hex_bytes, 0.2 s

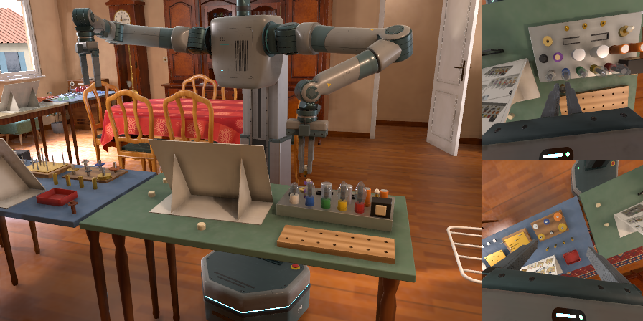R -632 157 1681, 0 100 0, 64 0 -77, 128. L 207 417 1246, 0 100 -1, 93 0 -36, 15. Base. Camera 1394, -1 29 96, 100 2 0

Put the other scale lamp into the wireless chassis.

800800800800800800000A4A7708387EE80A82EFFD800800800
